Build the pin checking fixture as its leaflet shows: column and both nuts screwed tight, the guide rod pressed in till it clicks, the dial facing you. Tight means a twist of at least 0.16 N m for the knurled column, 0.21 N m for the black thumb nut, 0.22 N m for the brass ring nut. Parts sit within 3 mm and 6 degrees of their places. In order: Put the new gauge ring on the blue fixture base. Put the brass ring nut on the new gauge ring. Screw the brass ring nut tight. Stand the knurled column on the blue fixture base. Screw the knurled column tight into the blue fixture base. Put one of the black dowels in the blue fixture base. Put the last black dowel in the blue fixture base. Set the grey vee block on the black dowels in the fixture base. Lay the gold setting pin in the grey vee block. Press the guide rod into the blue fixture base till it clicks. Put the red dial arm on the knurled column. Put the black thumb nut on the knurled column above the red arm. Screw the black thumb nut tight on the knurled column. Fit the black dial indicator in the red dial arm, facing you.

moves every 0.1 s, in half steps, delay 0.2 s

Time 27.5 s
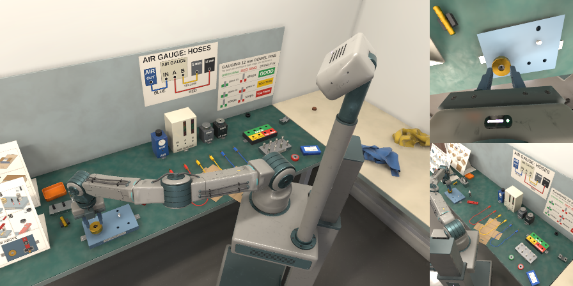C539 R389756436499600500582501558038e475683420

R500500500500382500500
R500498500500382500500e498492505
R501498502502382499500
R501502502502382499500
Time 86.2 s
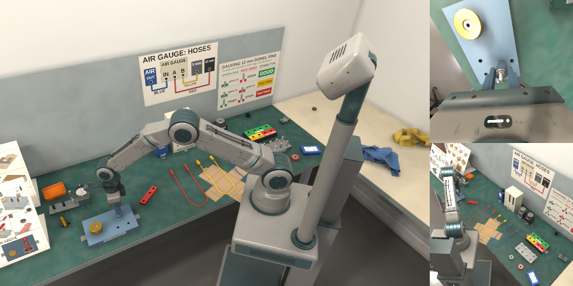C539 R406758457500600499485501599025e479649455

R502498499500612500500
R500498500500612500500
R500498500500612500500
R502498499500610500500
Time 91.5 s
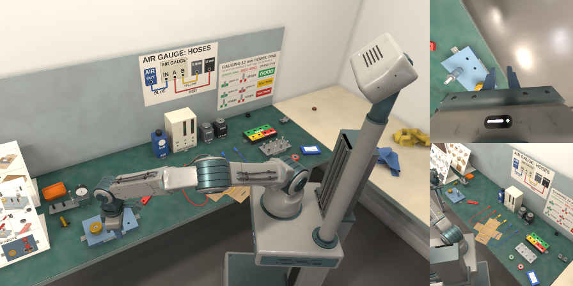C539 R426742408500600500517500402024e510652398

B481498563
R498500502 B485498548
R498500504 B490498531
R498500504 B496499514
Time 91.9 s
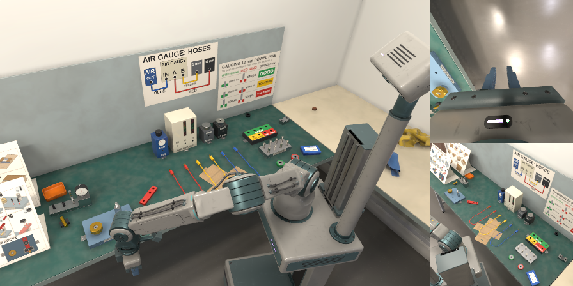C539 R445742378500600500537500407024e528652386

R498500504500502500500 B505499501
B516498496
R496502502 B528498496
B539498497
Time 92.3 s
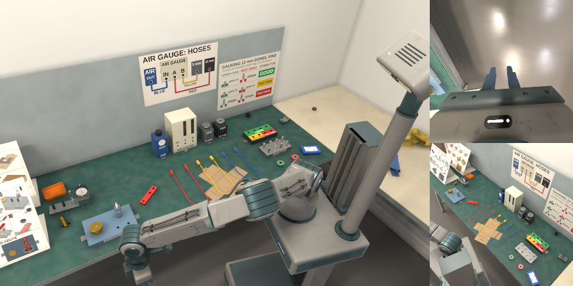C539 R449742372500600500540500408024e528652383

B549498499
B557498500
B564499502
B569499503
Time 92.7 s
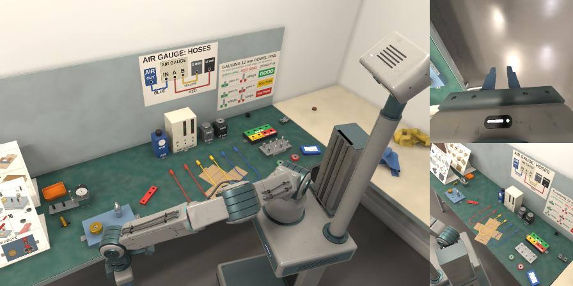C539 R432742370500600500539500408024e510652379

R500500500 B571499503
B572499501
B570499502
B568499502
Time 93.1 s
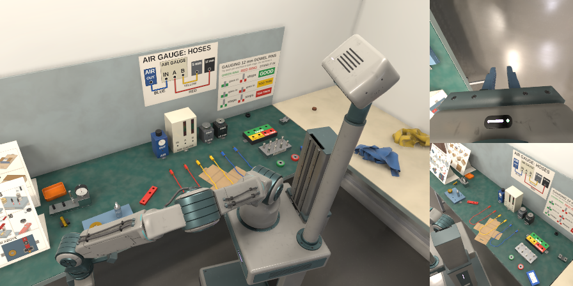C539 R404742363500600500539500408024e482652372

B562499502
B556499502
B547500503
B538500503
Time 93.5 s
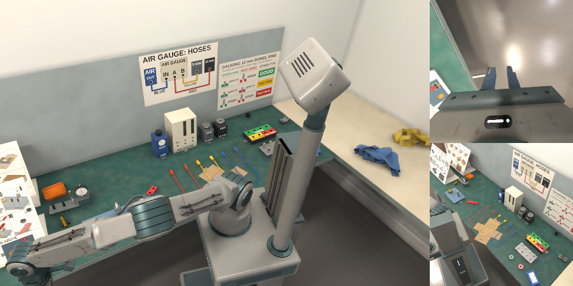C539 R381742357500600500539500408024e462652367

B527500503
B515500502
hold
hold
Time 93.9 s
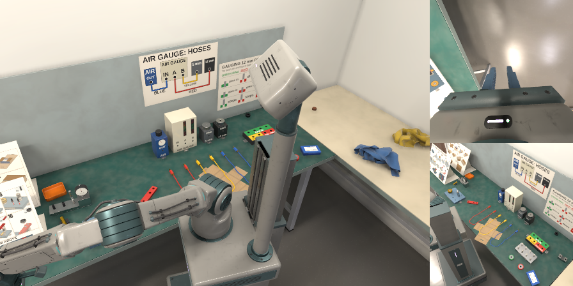C539 R364742353500600500539500408024e445652363

hold
hold
hold
hold
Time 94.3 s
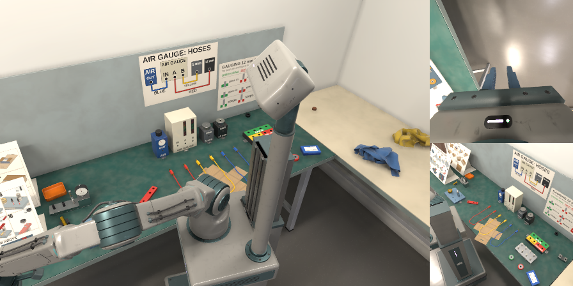C539 R365742351500600500540500408024e446652363

hold
hold
hold
hold
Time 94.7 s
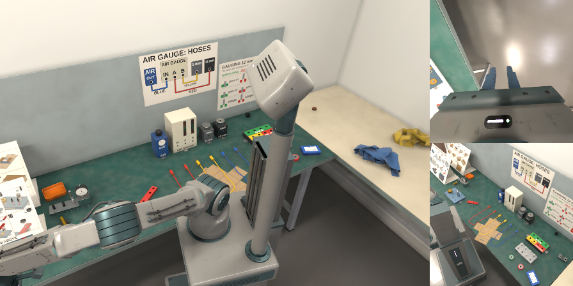C539 R364742352500600500539500408024e446652363

R502498532500500502500
R503498566500502504500
R501496598498502504500
R498496608498502504500
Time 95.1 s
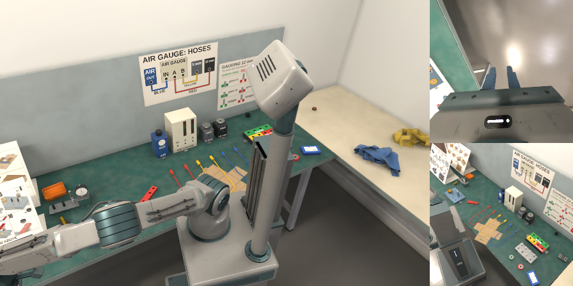C539 R365742356499600500539500408024e446649365

R494496616498504504500
R494494616500504506500
R489494618500502506500
R484494615500502506500
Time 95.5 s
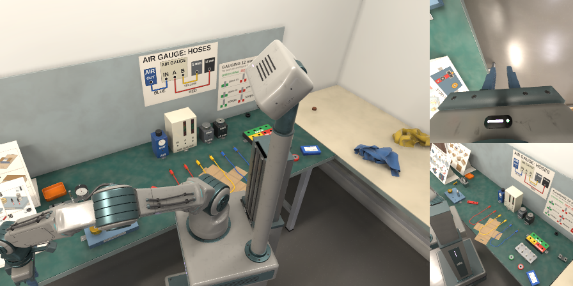C539 R364742378496600498537500407024e443642373

R480494615
R478494615498502504500
R474494612498502506500e466500552
R470494612498504506500e466504552
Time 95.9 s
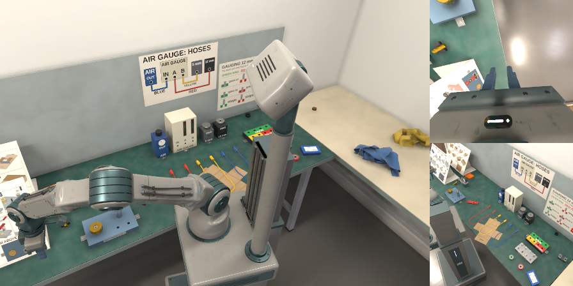C539 R361740398493600498536500407024e439639381

R468492610500504506500
R464492612500502506500
R462492612500502506500
R458492609498502506500
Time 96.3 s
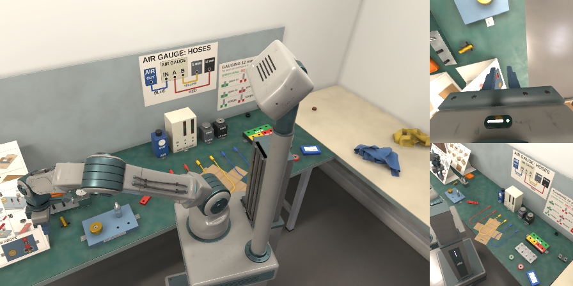C539 R354739424488599496534500406024e430640396

R454492605498504506500
R450494605
R446496602500502504500
R447500598498502506500
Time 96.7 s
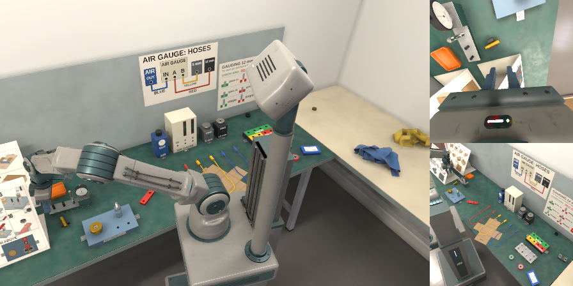C539 R346737444485599495532500405024e424643407

R454510581498502506500
R464518558500502506500
R480516529
hold
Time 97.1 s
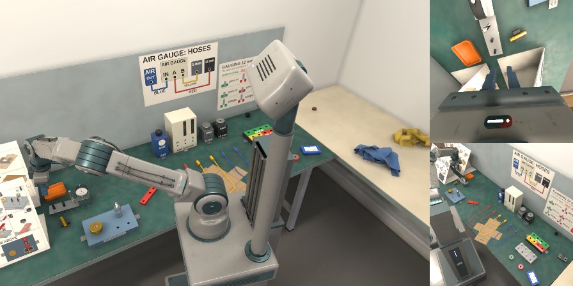C539 R335738464482598494531500405024e415654424

hold
hold
hold
R500500500
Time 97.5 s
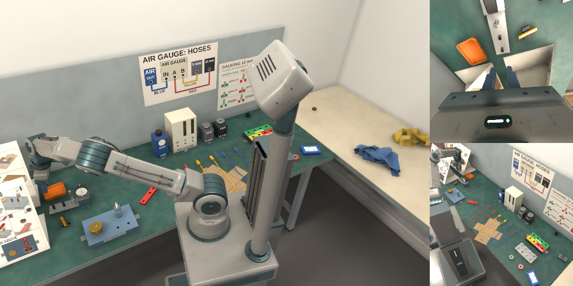C539 R333740467481598495530501405024e415655425

R500516500
R500544498498500500500
R500570496
R500582496
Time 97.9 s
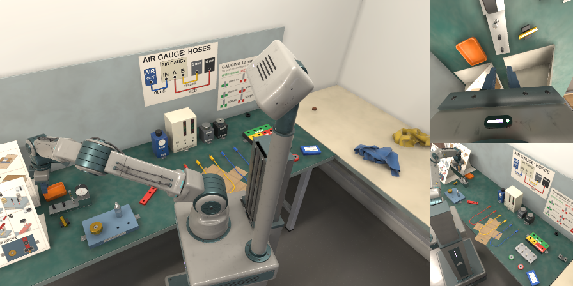C539 R333743466481598494530500405024e414657425

R502582498e482544499
R502572498
R500558498500500500500
R500546498
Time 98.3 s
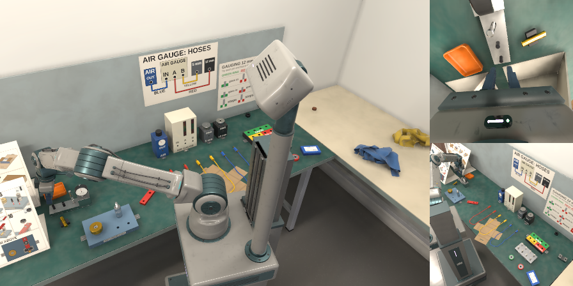C539 R333759466481598494530500405024e411665425

R500532500
R500516500
hold
hold
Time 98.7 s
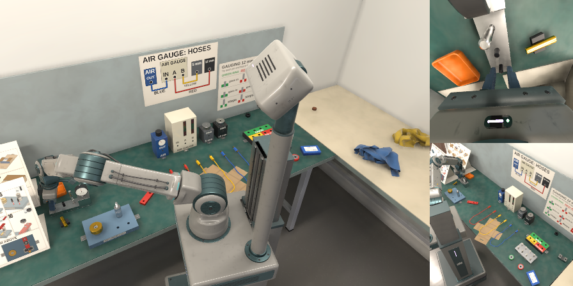C539 R333767466481598494530500405024e409669426

R500500500500500500476
hold
hold
hold
R500490500
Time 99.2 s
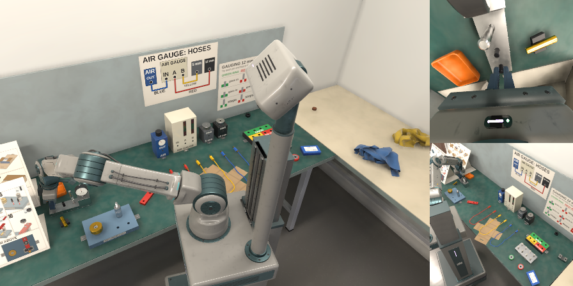C539 R333766466481598494530500405009e409669426

R500474500
R500452500
R502434500
R502432502
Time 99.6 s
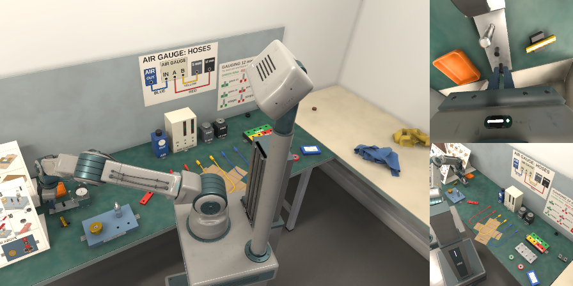C539 R333763466481598494530500405009e410666426

R500440500
R500460500
hold
R500496500
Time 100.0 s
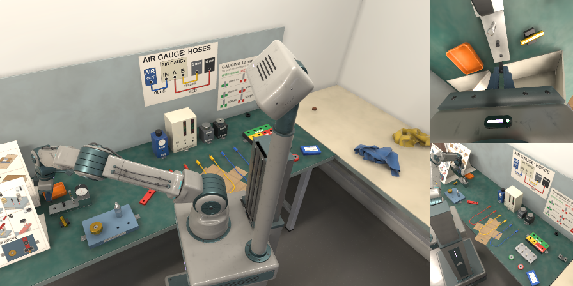C539 R333751466481598494530500405009e413660425

hold
hold
R514472495500498500500
R533448488500496500500
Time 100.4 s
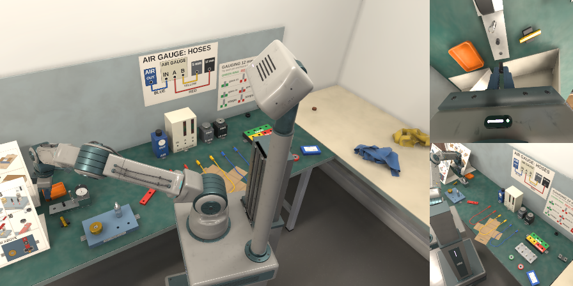C539 R333749466481598494530500405009e413660425

R562436478500494500500
R586448472500492498500
R601460467500490498500e559414458
R607472464500488498500
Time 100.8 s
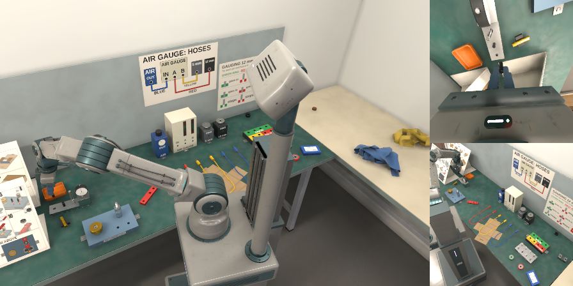C539 R344739462481598493534500406009e420645420

R609486462500488498500
R611496464500488498500
R611506464500490498500
R611514464500490500500
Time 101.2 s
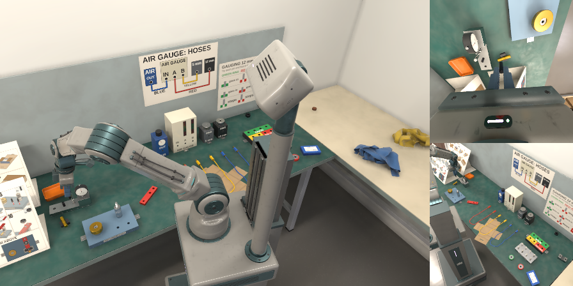C539 R366735455482598492541500409009e434630414

R607524464498488500500
R605532466498488498500
R601544467500490498500
R595552467500490500500
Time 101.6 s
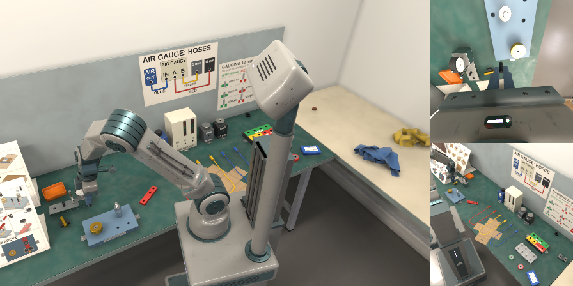C539 R385739449482598490548500412009e443621414

R580560474500492500500
R560562480500494498500
R535552489500496498500
R519538493
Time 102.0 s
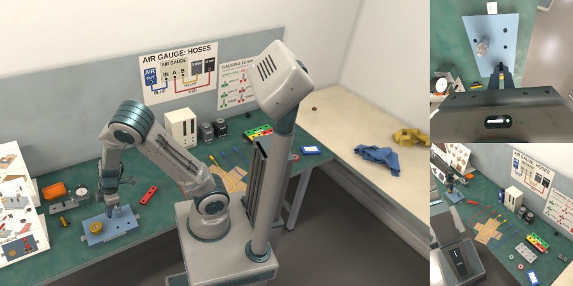C539 R404751443483598490553500415009e447618419

R506522498
R502514500500498500500
R500506500e494506498
Re496502496
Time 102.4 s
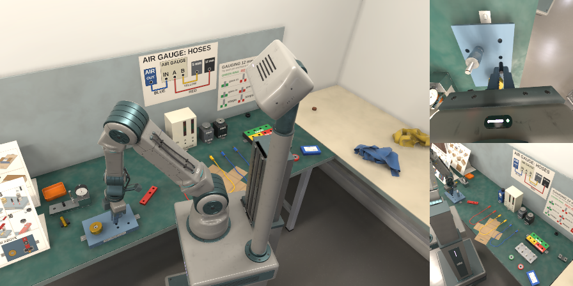C539 R407757442484598489554500416009e443620421

hold
hold
R502516502
R502528502
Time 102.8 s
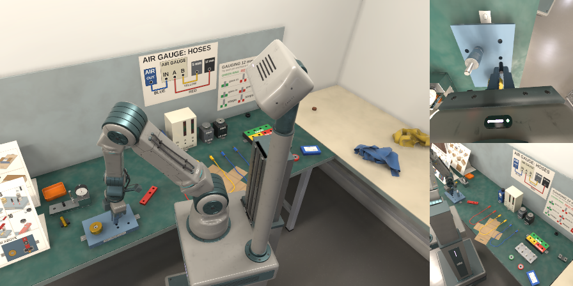C539 R407757442484598489555500416009e443621420

R502530502
R500522502
R502524500
R500528500
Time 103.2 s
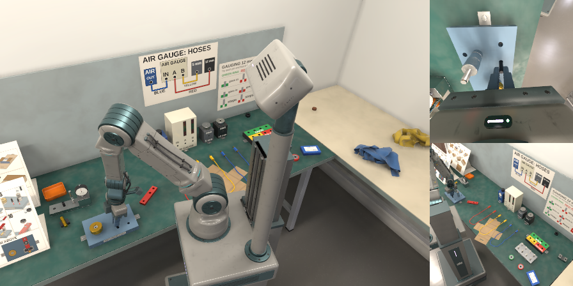C539 R407762442484598489555500416009e439624423

R498520500
hold
hold
R500500500500500502515
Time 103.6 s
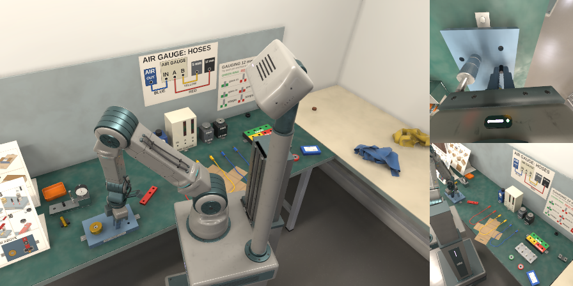C539 R407766443484598489555500416009e436626424

R500500500500500502513
hold
hold
R500496500
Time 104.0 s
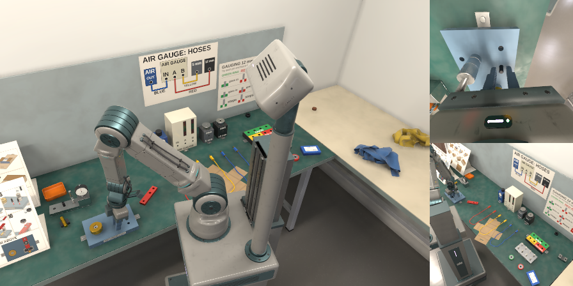C539 R407766443483598489555500416022e436626425

R500478500
R498456502500502498500
R487434515500504496500
R473424536500508496500
R454428553502512494500
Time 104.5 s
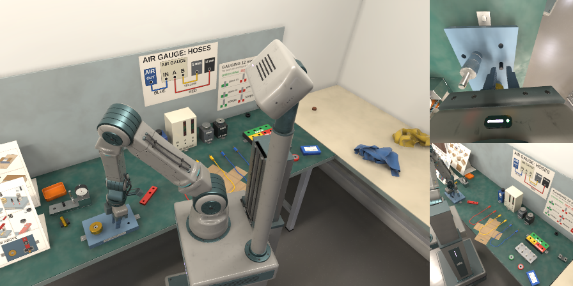C539 R407760443484598489554500416022e442622422

R441438564503514492500
R429452565503516490500
R421462564503516492500
R414470558503516492500
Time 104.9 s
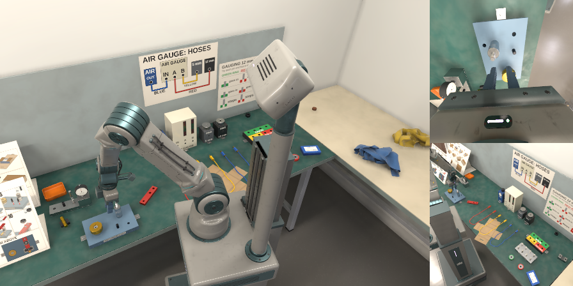C539 R399748452486599491548499412022e444620418

R408476553503516492500e442556494
R402484547503516492500
R399490539504516494500
R396498530504516494500
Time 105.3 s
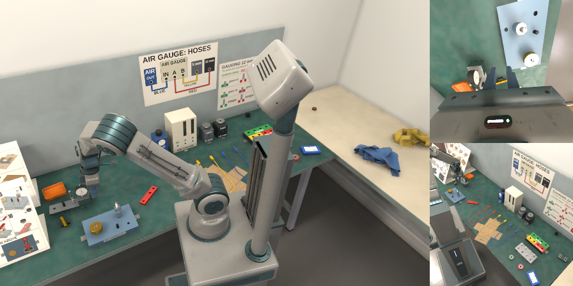C539 R381741464491599494538498408022e434629417

R396506523504518494500
R395518514504516494500
R401526507504516494500
R422536500502512496500
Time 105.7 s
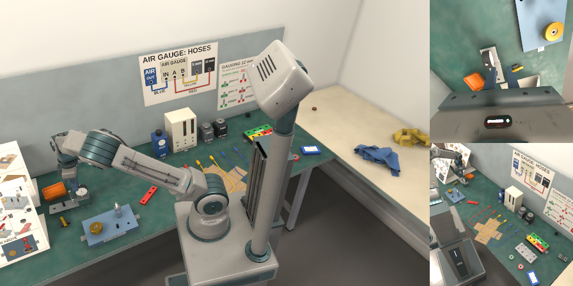C539 R358740470497600498525499403022e419648420

R448540496502510498500
R474526498
R490510497
hold
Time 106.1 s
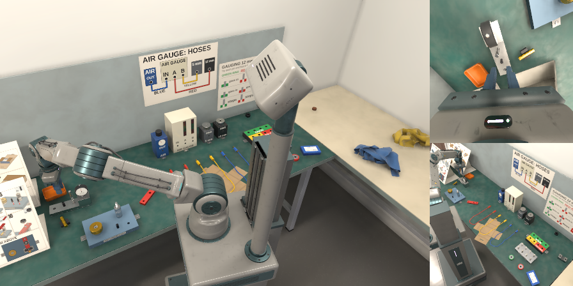C539 R344747471500600500517500401022e412662423

hold
R498520500
R498542500
R500558500
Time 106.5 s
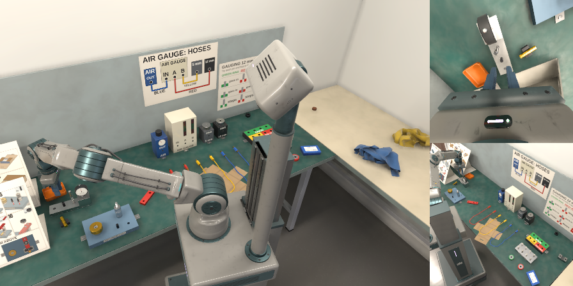C539 R343748470500600500517500401022e412662423

R500558498
R500554498
R500546500
R500538500
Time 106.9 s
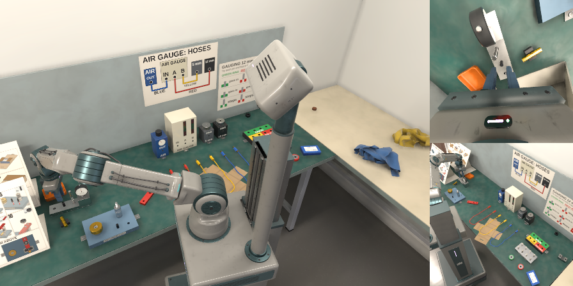C539 R343759470500600500517500401022e410668424

R500530500
R500518498
R500506500
hold
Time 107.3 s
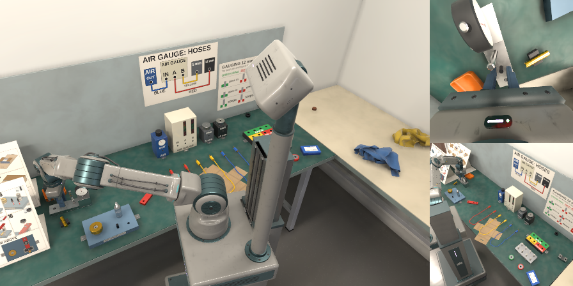C539 R343766470500600500517500401022e409671425

hold
R500500500500500500478
hold
hold
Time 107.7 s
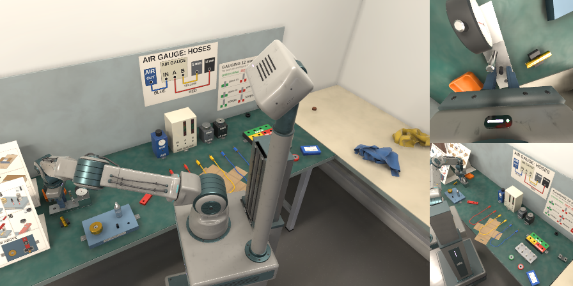C539 R343767470500600500517500401020e409672425

hold
R500490500
R500472500
R500450500
R500434500
